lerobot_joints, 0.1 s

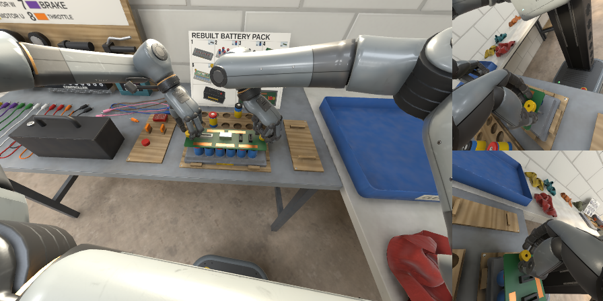R joints 104 32 -93 89 117 -111 -167, 511 -47 110, -1 0 -100, -49 -87 0, 24, tips 17 27 123, 25 68 124, 6 68 124, -13 42 57. L joints 98 76 -112 91 -31 74 72, 484 195 110, -1 0 -100, 49 87 -1, 30, tips 16 -24 124, 26 -70 124, 6 -70 125, -13 -40 67. Torso joints 548. Base. Head 9 52. Camera 123 13 496, 61 10 -78, 16 -99 0
{"right_j1.pos": 103.8, "right_j2.pos": 31.9, "right_j3.pos": -92.6, "right_j4.pos": 88.6, "right_j5.pos": 116.6, "right_j6.pos": -111.0, "right_j7.pos": -167.3, "right_grip.pos": 25, "right_thumb_x.pos": 16.9, "right_thumb_y.pos": 26.7, "right_thumb_z.pos": 123.3, "right_index_x.pos": 25.4, "right_index_y.pos": 67.6, "right_index_z.pos": 123.8, "right_middle_x.pos": 5.6, "right_middle_y.pos": 67.6, "right_middle_z.pos": 123.7, "right_ring_x.pos": -13.5, "right_ring_y.pos": 42.0, "right_ring_z.pos": 56.5, "left_j1.pos": 97.7, "left_j2.pos": 76.4, "left_j3.pos": -112.1, "left_j4.pos": 91.0, "left_j5.pos": -31.0, "left_j6.pos": 74.4, "left_j7.pos": 72.5, "left_grip.pos": 31, "left_thumb_x.pos": 16.3, "left_thumb_y.pos": -23.6, "left_thumb_z.pos": 123.8, "left_index_x.pos": 25.6, "left_index_y.pos": -69.7, "left_index_z.pos": 124.4, "left_middle_x.pos": 5.6, "left_middle_y.pos": -69.8, "left_middle_z.pos": 124.5, "left_ring_x.pos": -13.1, "left_ring_y.pos": -40.0, "left_ring_z.pos": 66.7, "t1.pos": 547.7, "forward.pos": 0.0, "left.pos": 0.0, "turn_left.pos": 0.0, "pan.pos": 9.1, "tilt.pos": 51.6}

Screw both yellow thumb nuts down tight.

{"right_j1.pos": 104.0, "right_j2.pos": 31.8, "right_j3.pos": -92.7, "right_j4.pos": 88.8, "right_j5.pos": 116.6, "right_j6.pos": -110.9, "right_j7.pos": -167.0, "right_grip.pos": 29, "right_thumb_x.pos": 16.9, "right_thumb_y.pos": 24.7, "right_thumb_z.pos": 123.3, "right_index_x.pos": 25.4, "right_index_y.pos": 68.6, "right_index_z.pos": 124.8, "right_middle_x.pos": 5.6, "right_middle_y.pos": 68.6, "right_middle_z.pos": 124.7, "right_ring_x.pos": -13.5, "right_ring_y.pos": 41.0, "right_ring_z.pos": 61.5, "left_j1.pos": 97.6, "left_j2.pos": 76.8, "left_j3.pos": -112.0, "left_j4.pos": 91.4, "left_j5.pos": -31.0, "left_j6.pos": 74.2, "left_j7.pos": 72.1, "left_grip.pos": 31, "left_thumb_x.pos": 16.3, "left_thumb_y.pos": -23.5, "left_thumb_z.pos": 123.8, "left_index_x.pos": 25.2, "left_index_y.pos": -69.8, "left_index_z.pos": 124.4, "left_middle_x.pos": 5.6, "left_middle_y.pos": -69.5, "left_middle_z.pos": 124.4, "left_ring_x.pos": -13.3, "left_ring_y.pos": -39.9, "left_ring_z.pos": 66.0, "t1.pos": 547.6, "forward.pos": 0.0, "left.pos": 0.0, "turn_left.pos": 0.0, "pan.pos": 9.0, "tilt.pos": 51.6}
